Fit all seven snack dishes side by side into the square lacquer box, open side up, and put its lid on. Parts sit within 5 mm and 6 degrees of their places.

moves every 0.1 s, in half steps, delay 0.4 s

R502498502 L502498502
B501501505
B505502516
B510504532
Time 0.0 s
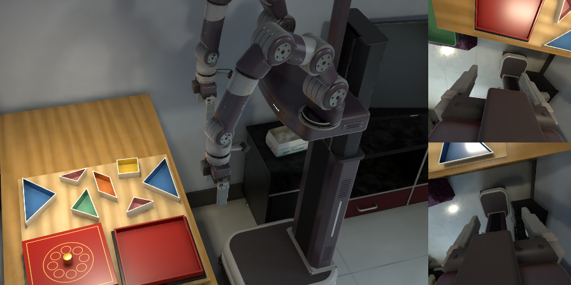C540 R501807656499600500469500595094e519683668 L512804555501600501468500595094e543687575

B515506548
B519508561
R500500496 B522509568
B523509572
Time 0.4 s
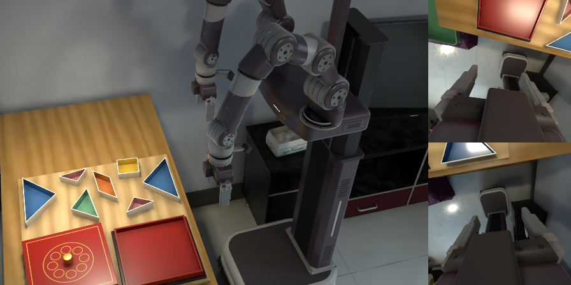C540 R500806653499600499466500594094e518683666 L514804553501600501466500594094e544687573

B522509572
B520509567
B517508557
B514506545
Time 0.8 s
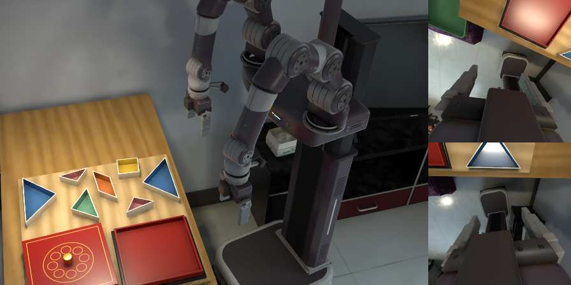C540 R494807628500600500448500585094e509683643 L528804532501600501447500585094e554687558

B509503530
B504501514
B502499508
B502497514
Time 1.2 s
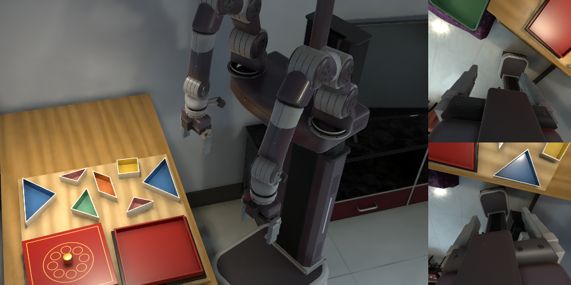C540 R494807608500600500435500576094e507683628 L543804519500600501434499576094e563687550

B504495525
B506494536
B508492547
B509490556
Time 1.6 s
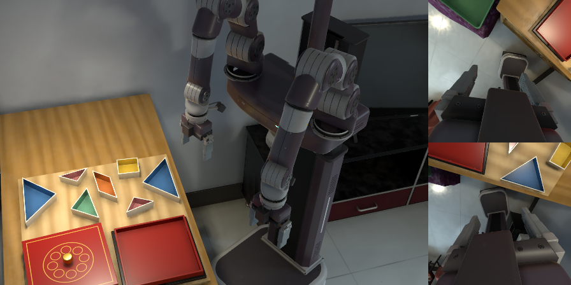C540 R495807603500600500432500573094e506683621 L548804517500600501431500572094e567687547

B510489564
B512488571
B513487576
B513487579
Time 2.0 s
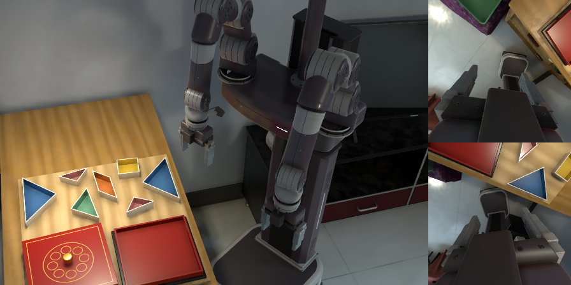C540 R495807594500600500424500565094e505683614 L558804514500600501423499564094e573687547

B513487582
B514486582
B513486580
B513487578
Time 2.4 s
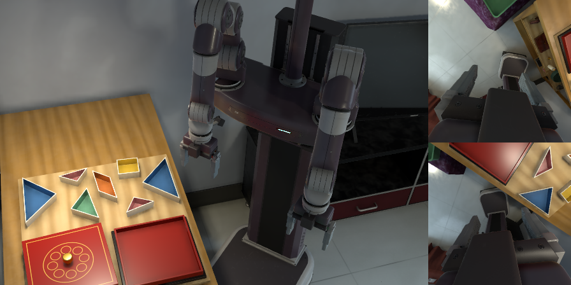C540 R499807578500600500412500547094e504683601 L577804513500600501411500546094e584687548

B512488573
B511489568
B510490561
B509491553
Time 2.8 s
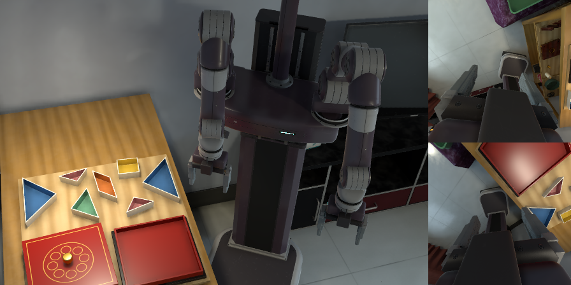C540 R508807560500600500403500522094e508683581 L600804518500600501402500521094e600687554

B507492542
B505494532
B503496521
B501499510
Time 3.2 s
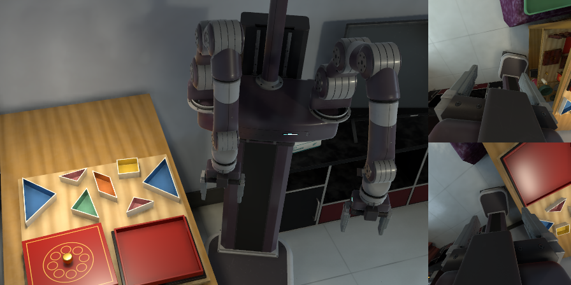C540 R517807549500600500400500504094e513683570 L616804524499600501400499503094e609687560

hold
hold
hold
hold
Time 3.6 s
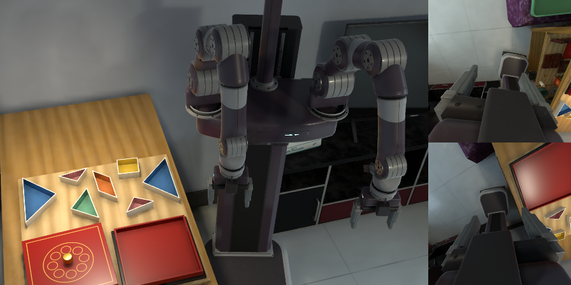C540 R521807546500600500400500497094e516683566 L621804528500600501400500496094e611687563

R476506500500502500460
R450514498500506500460
R420524499500510500460
R395532504498512500460
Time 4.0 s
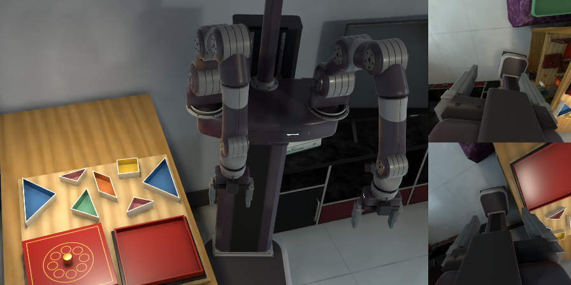C540 R521807546500600500400500497094e516683566 L621804528500600501400500497094e612687563

R378540514498514500500
R371542528500514502500
R372542542500514502500e385536479 Le500500502
R379542554498516500500e382538494
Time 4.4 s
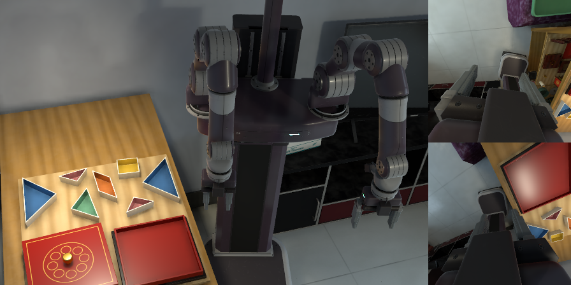C540 R506812545501600500400501504024e505687562 L621804528499600501400499497094e612687563

R389542561498516500500e382540520
R398540572500516502500e391542537
R407540585500516504500
R418542592500514504500
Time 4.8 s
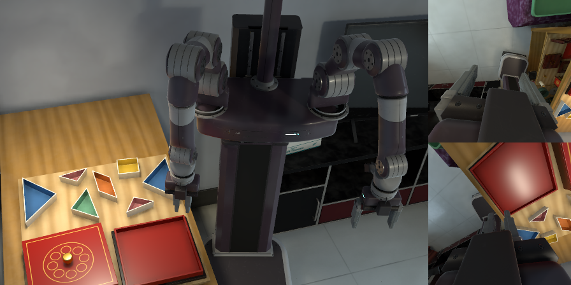C540 R480821553501600500401501514022e481694557 L621804528500600501400500497094e612687563

R430542599500514504500
R441544604502516504500
R455544609502516504500
R467542612502516502500
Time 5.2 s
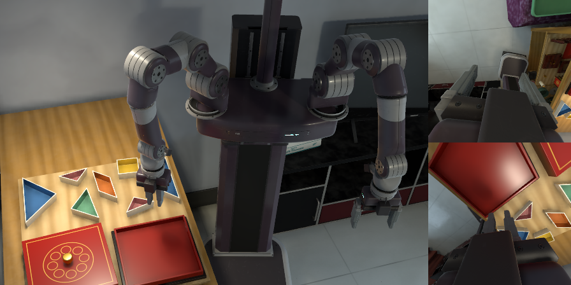C540 R460830569501600499403501525022e457704568 L621804528500600501400500497094e611688563

R481542613502516502500
R491542614502516502500
R502538602502514502500
R511534591502512502500
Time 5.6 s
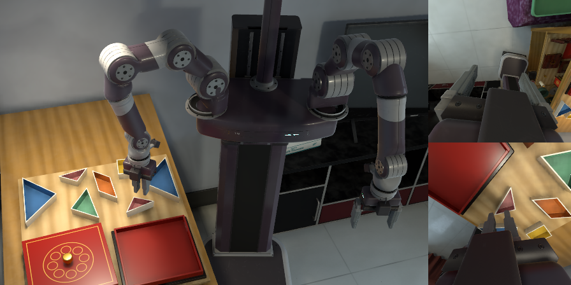C540 R451839588500600499406501534022e443711582 L621804528500600501400500497094e611688563

R512526569504510502500
R512518545504506502500
R508508523
R503502508502502500500
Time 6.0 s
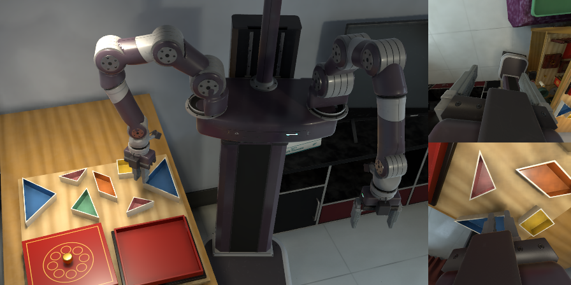C540 R449848613500600499410501545022e433724614 L621804528500600501400500497094e611688563

hold
hold
hold
hold
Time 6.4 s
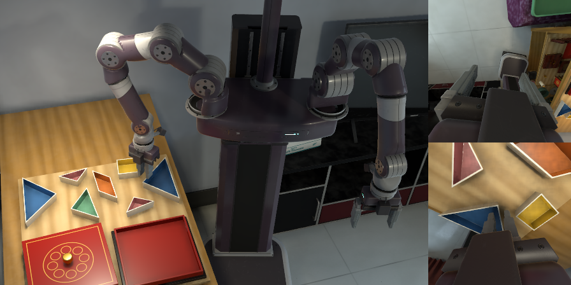C540 R450851619499600500412499547022e433727621 L621804528500600501400500497094e611688563

R502498502
R502496502
hold
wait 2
R504514498
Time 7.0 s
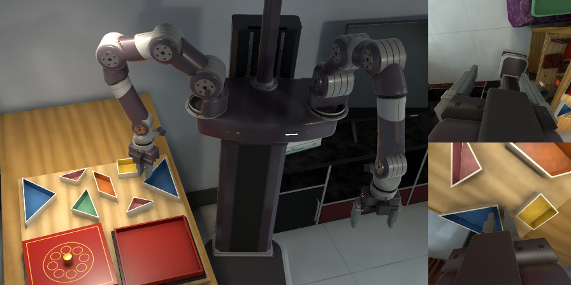C540 R450851619499600500412499547022e433726621 L621804528500600501400500497094e611688563

R506530498
R504544498
R502546500
R502532500
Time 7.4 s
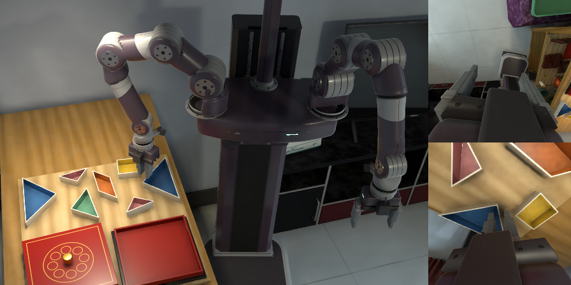C540 R451852619499600500412499547022e433728621 L621804528500600501400500497094e611688563

R502514500500500502478
hold
hold
R502500502500500500500
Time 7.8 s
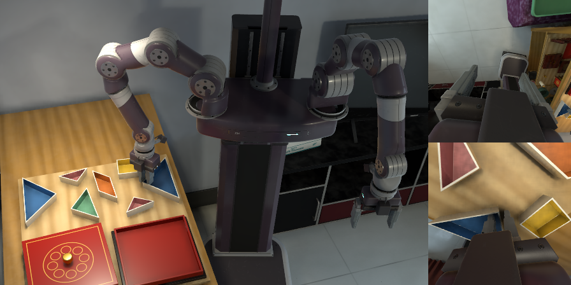C540 R451860618500600500412499548022e432737620 L621804528500600501400500497094e611688563

R502498502
R500482500
R500464498
R499446490502506502500
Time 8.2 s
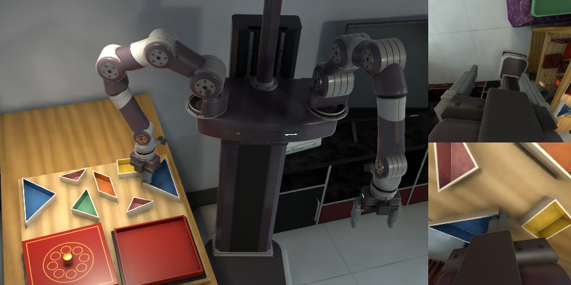C540 R451861618500600500412500548004e432737621 L621804528500600501400500497094e611688563

R504434478500514500500
R505434462500524500500
R506442446500532500500
R507464434498536498500
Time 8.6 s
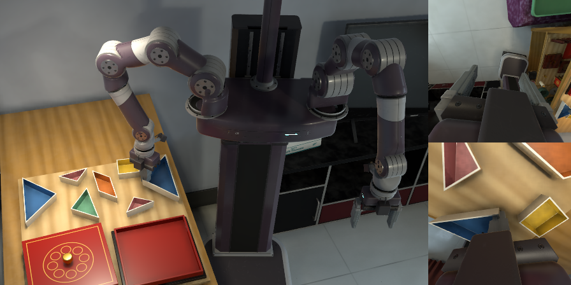C540 R451854617499600500413499549003e433730619 L621804528500600501400500497094e611688563

R508486430498538498500
R508496428498540498500
R510498427498540500500
R512498427498540500500
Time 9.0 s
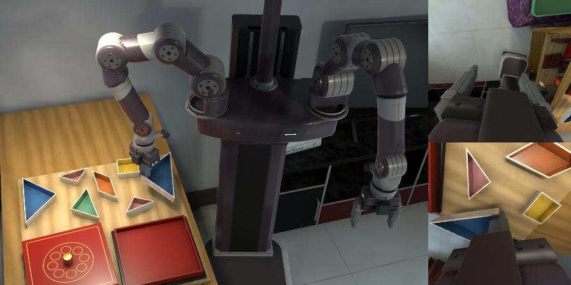C540 R452843607498600501426499567003e435719605 L621804528500600501400500497094e611688563

R514498427498540498500
R516496425496540498500
R518498425496542498500
R518498425498542498500
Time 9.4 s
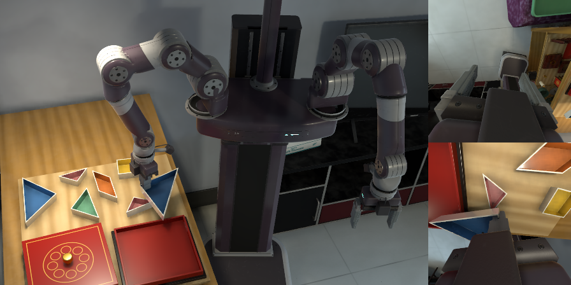C540 R453843593498600501445499584003e439718590 L621804528500600501400500497094e611688563

R520498425498540498500
R522498426498540500500
R524498426498540500500
R524496426498542498500
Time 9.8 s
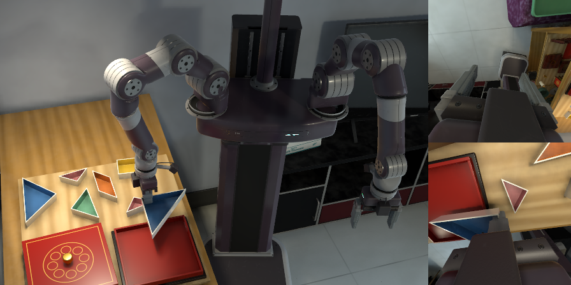C540 R457843575499600500476500597003e450717569 L621804528500600501400500497094e611688563

R526496426496542498500
R528500426496542500500
R528502426494540500500
R530504432494536502500
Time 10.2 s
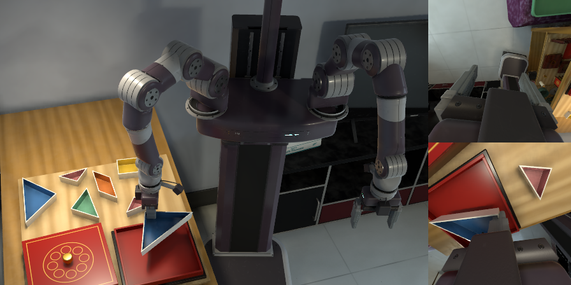C540 R462843559499600500506500600003e461716557 L621804528500600501400500497094e611688563

R525508442492534501500
R520514455490526503500
R513516469490518503500
R507510485
